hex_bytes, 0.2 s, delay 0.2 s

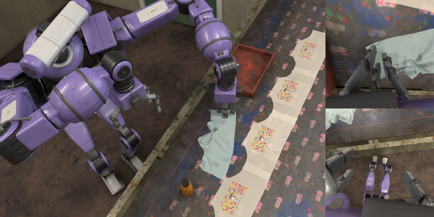R -227 823 614, 0 100 0, -79 0 -62, 128. L 87 1065 773, -2 100 -5, -20 -6 -98, 13. Camera 1086, -13 78 61, 99 17 0

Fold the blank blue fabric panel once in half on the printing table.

80080080080080080000187C79D7F48177E88D8E6D
